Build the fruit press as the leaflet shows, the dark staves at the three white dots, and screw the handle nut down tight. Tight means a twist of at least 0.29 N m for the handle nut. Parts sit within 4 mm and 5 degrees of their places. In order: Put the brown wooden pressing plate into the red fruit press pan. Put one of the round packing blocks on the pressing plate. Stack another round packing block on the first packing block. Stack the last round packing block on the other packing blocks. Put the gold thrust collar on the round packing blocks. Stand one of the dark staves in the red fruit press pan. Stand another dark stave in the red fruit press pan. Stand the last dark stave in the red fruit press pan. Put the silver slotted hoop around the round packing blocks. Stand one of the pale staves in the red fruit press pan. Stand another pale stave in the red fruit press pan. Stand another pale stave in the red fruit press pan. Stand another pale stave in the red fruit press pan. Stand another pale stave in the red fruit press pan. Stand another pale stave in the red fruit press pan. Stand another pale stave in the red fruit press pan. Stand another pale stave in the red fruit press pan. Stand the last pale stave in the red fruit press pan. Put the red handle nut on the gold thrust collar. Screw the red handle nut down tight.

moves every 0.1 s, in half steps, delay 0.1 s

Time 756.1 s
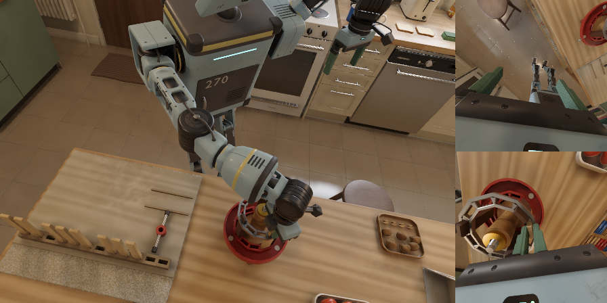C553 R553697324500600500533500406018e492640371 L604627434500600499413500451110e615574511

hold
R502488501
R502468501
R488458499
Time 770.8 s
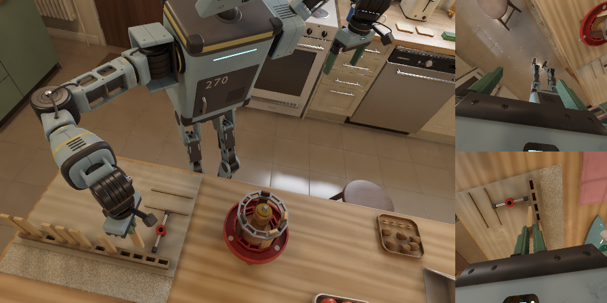C553 R453690322500600500481500402009e400637381 L604626434500600499413500451110e615574511

R618438504
R617440501
R617442501
R617444501
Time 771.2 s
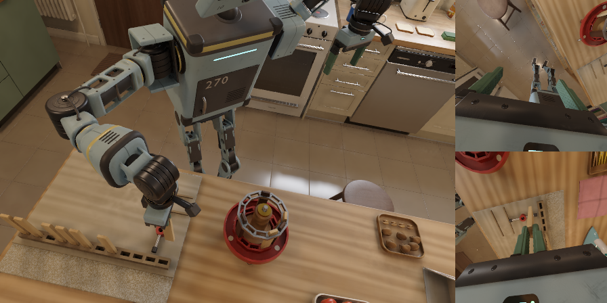C553 R478677324500600500481500402009e415632371 L604626434500600499413500451110e615574511

R618444499e599464470
R619446497
R621446499
R621454499
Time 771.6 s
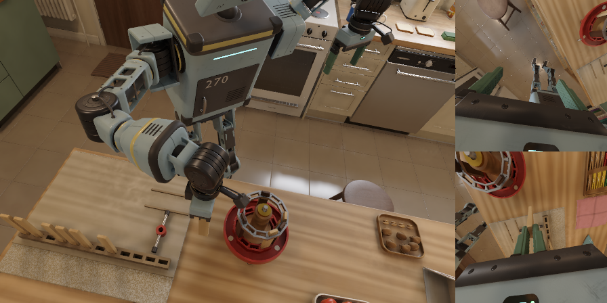C553 R503664324500600500481500402009e437624364 L604626434501600499413500451110e615573511

R622452497
R616456498
R608464497
R596474496
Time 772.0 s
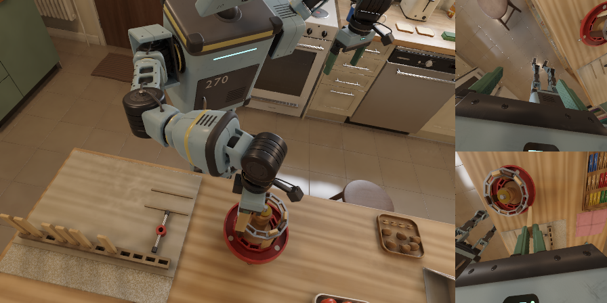C553 R529655324500600501481501402009e464619365 L604626434500600499413500451110e615573511

R574490496
R547504498
R518506498
hold
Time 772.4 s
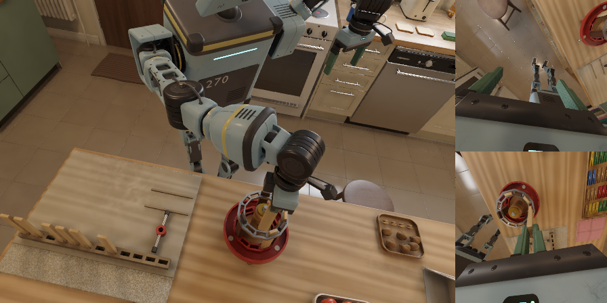C553 R543653324500600501482501402009e486617371 L604627434500600499413500451110e615573511

hold
R500500500
hold
hold
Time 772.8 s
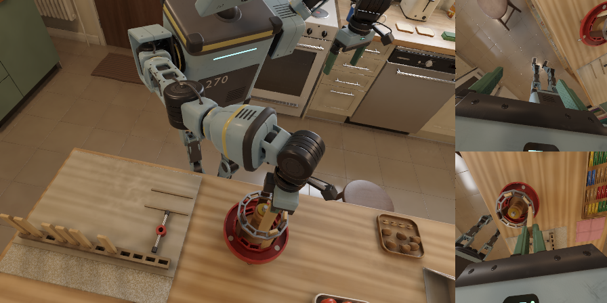C553 R543653323500600500482500402009e486617371 L604626434500600499413500451110e615573511

hold
R501516498
R501530498
R500536500
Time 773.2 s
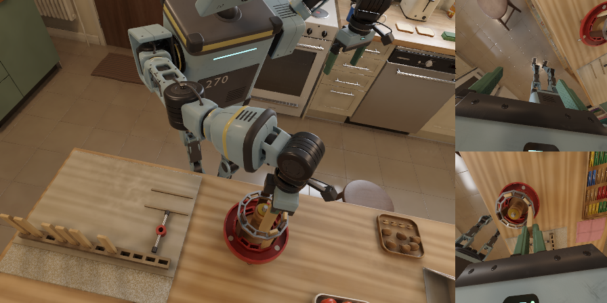C553 R544655323500600500482500402009e486618371 L604626434500600499413500451110e615573511

R500528500
R500524500
R500522500
R500528500
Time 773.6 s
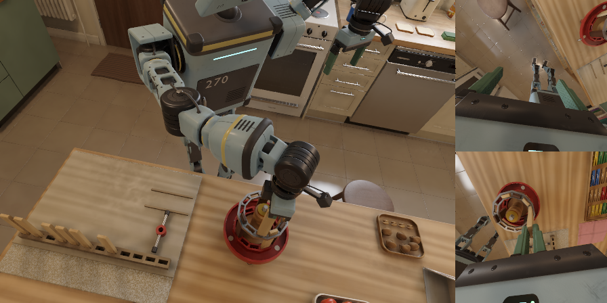C553 R544661323500600500482500402009e484621369 L604626434500600499413500451110e615573511

R500536500
R500554500
R500566500
R500576500
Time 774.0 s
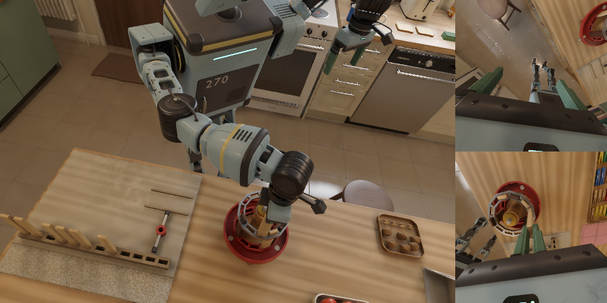C553 R544671323500600500481500402009e482625368 L604626434500600499413500451110e615573511

R500574500
R500568500
R500558500
R500546500
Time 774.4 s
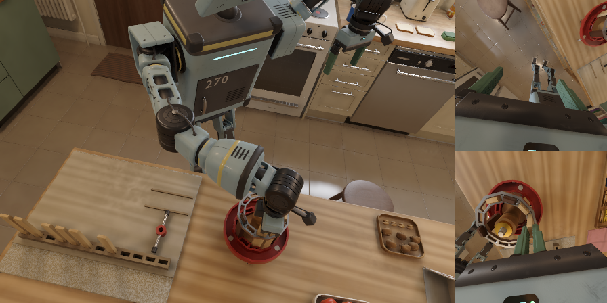C553 R544686323500600500481500402009e480633366 L604626434500600499413500451110e615573511

R500534500
R502530501
R502530501
R503526499
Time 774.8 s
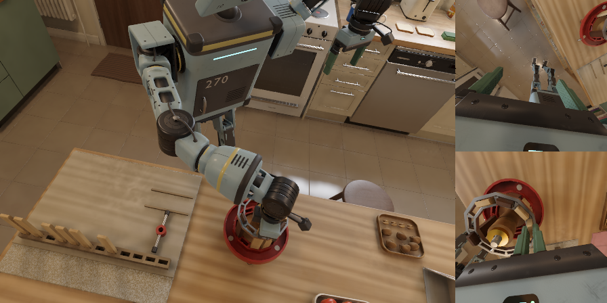C553 R544694323500600500481500402009e480637366 L604626434500600499413500451110e615573511

R501520498
hold
hold
hold
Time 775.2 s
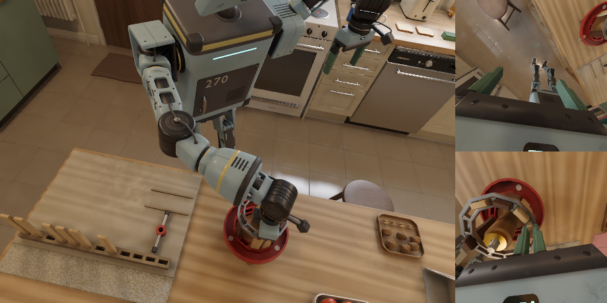C553 R544696323500600500481500402009e480639366 L604626434500600499413500451110e615573511

hold
R500510500500500500521
hold
hold
hold
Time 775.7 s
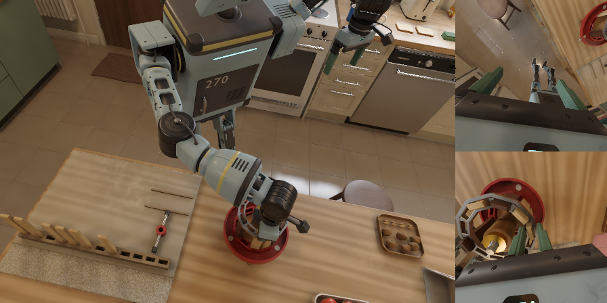C553 R544697323499600500481500402030e480639366 L604627434500600499413500451110e615573511

R502490501
R502470501
R487450498
R460442500
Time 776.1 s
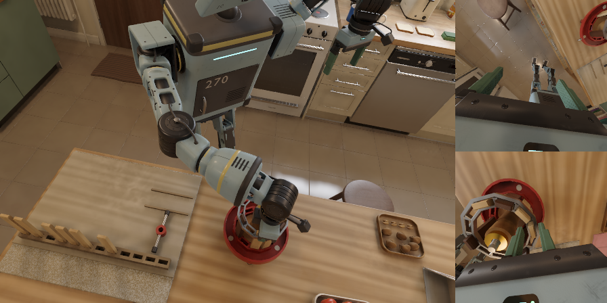C553 R544695323500600500481500402030e480638366 L604627434500600499413500451110e615573511

R423450500
R393466499e385476481
R377486498e375484489
R370496500
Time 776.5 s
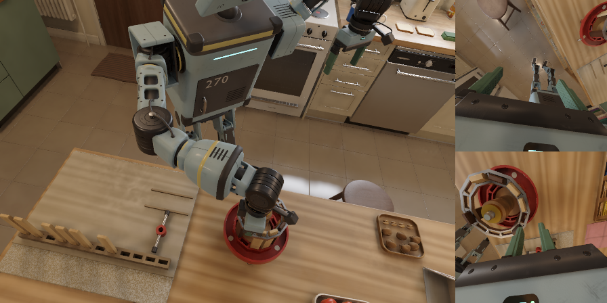C553 R529684323500600499482499402030e463632362 L604626434500600499413500451110e615573511

R370502500
R369508499
R370512500
R370514500
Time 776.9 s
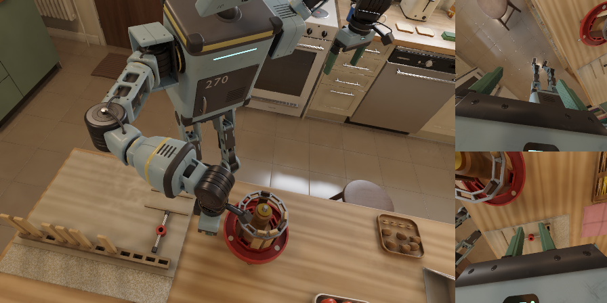C553 R502684322500600499481499402030e437632363 L604626434500600499413500451110e615574511

R373518500
R373520500
R376522499
R376524499
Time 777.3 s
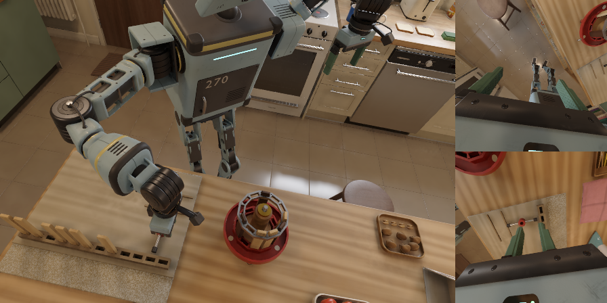C553 R474688322500600500481500402030e415635371 L604626434500600499413500451110e615574511

R374528498
R374530498
R379534499
R386538501
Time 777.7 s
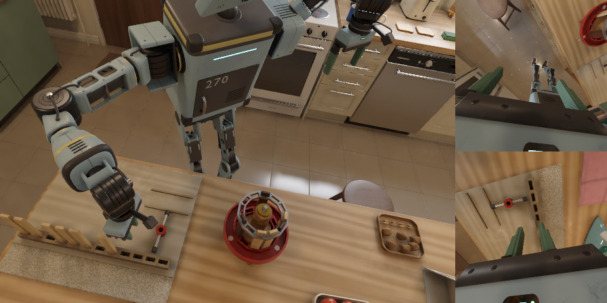C553 R447694321500600500482500402030e399638382 L604626434500600499413500451110e615574511

R408542501
R445542500
R477542499500500500500
R493538500
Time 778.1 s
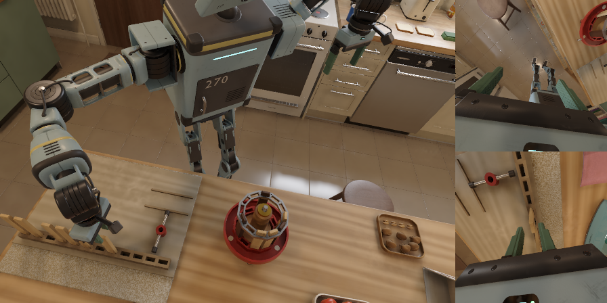C553 R428702321500600500481500402030e392640389 L603626434500600499413500451110e615573511

R497528501
R500512500
hold
hold
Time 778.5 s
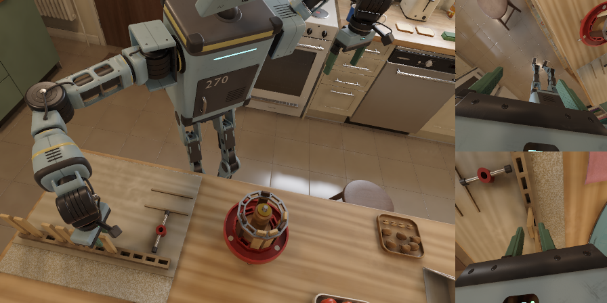C553 R426708321500600500481500402030e392641389 L604626434500600499413500451110e615573511

hold
hold
R500500500500500500470
hold
hold
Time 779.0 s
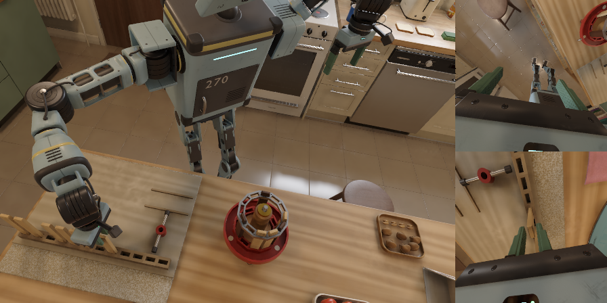C553 R427708321500600500481500402015e392641389 L604626434500600499413500451110e615573511

hold
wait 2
R500490500
R500470500
R505452503
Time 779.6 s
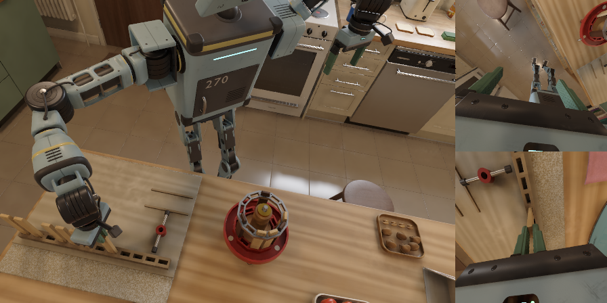C553 R427708321500600500481500402009e392641389 L604626434500600499413500451110e615573511

R512446511
R532438517500504500500
R561430524500512500500e506480492
R586426526500520500500e519480479
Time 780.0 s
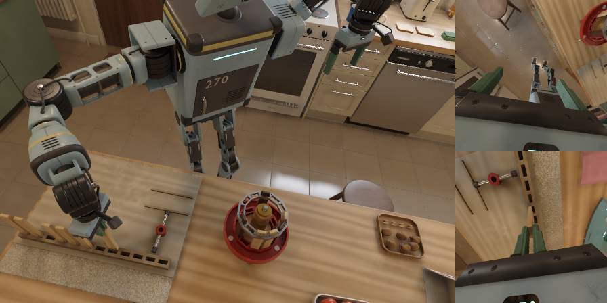C553 R430696323500600500480500402009e391639390 L604626434500600499413500451110e615573511

R600424526502524501500
R605430522503524499500
R609436520501524498500
R609440520500524500500
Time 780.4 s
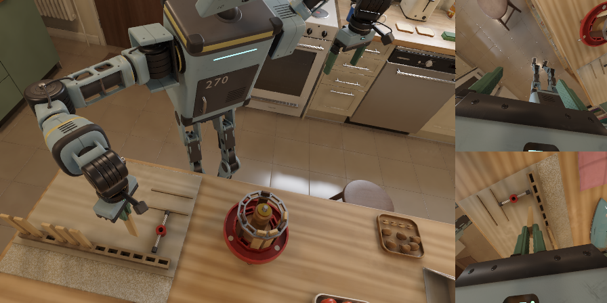C553 R449681329500600500465500406009e397635384 L604626434500600499413500451110e615574511

R612442519500524500500
R613444517500526500500e570466455
R613446517500526500500
R614448516500524500500
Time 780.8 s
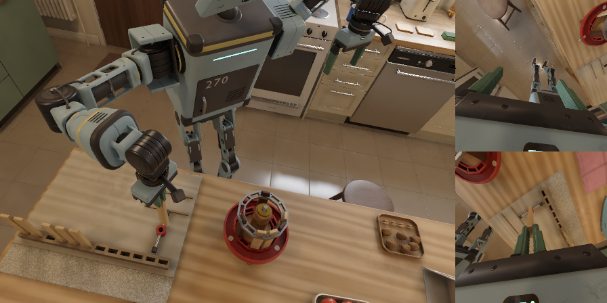C553 R473668333499600500448500414009e411629374 L604626434500600499413500451110e615574511

R614452516501524498500
R617452515501526498500
R617454515500526500500
R619458516498526499500e605460486
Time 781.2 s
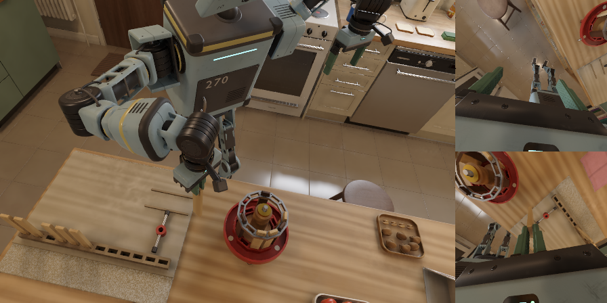C553 R498657337500600501433500426009e431622366 L604626434500600499413500451110e615574511

R620460515498526499500
R620464515500526500500
R620470515500528500500
R623476514498528499500
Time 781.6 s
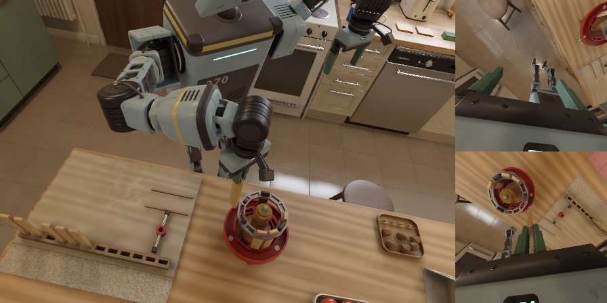C553 R524648341499600501420500440009e455615365 L604626434501600499413500451110e615574511

R625484514498528499500
R621500513498528499500
R612522512498526499500
R584538508498518499500
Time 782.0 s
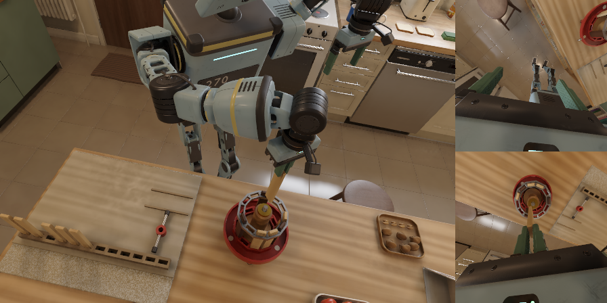C553 R551645344500600501409500459009e483611371 L604626434501600499413500451110e615574511

R544544503500508500500
R516536498
hold
R500504500
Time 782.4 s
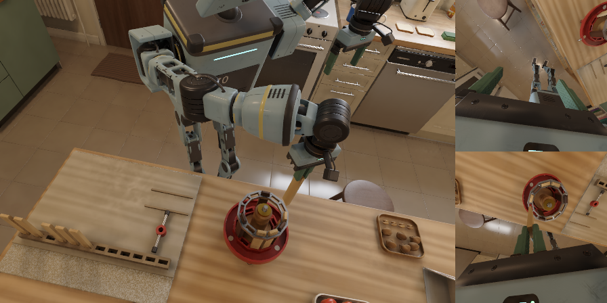C553 R563653346500600501406500467009e495615376 L604627434500600499413500451110e615574511

hold
hold
hold
hold
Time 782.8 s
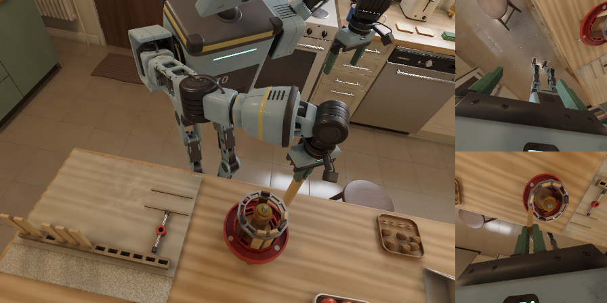C553 R563653346500600501406500467009e495616376 L604626434500600499413500451110e615574511

R498516499
R498530499
R498534499
R498526499
